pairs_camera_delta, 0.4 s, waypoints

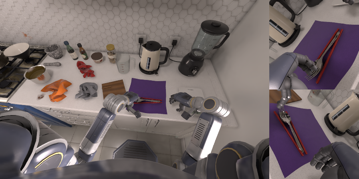R 242 99 612, 0 54 84, -45 -75 48, 37, tips 15 21 124, 21 73 125, 4 73 125, -12 74 122, -27 76 109. L -11 97 640, 0 54 84, -55 70 -45, 65, tips 15 -6 125, 23 -87 126, 6 -85 125, -10 -40 66, -22 -39 60. Base. Head 6 57. Camera 1096, 0 -54 -84

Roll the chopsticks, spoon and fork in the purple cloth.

R: position x=-28 y=+6 z=+12 rotation rx=-0.1 ry=+1.5 rz=+2.3 grip=-3 thumb thumb_x=+0 thumb_y=+1 thumb_z=+0 index index_x=+0 index_y=-1 index_z=+0 middle middle_x=+0 middle_y=-1 middle_z=+0 ring ring_x=+0 ring_y=+0 ring_z=+0 little little_x=+0 little_y=-1 little_z=+0 | L: position x=+4 y=+0 z=+2 rotation rx=-0.1 ry=+1.2 rz=+1.9 grip=-16 thumb thumb_x=+0 thumb_y=-8 thumb_z=+0 index index_x=+0 index_y=+7 index_z=+0 middle middle_x=+0 middle_y=+8 middle_z=+0 ring ring_x=+0 ring_y=+0 ring_z=+0 little little_x=+0 little_y=+0 little_z=+0 | base forward=+0 left=+0 turn_left=+0.0
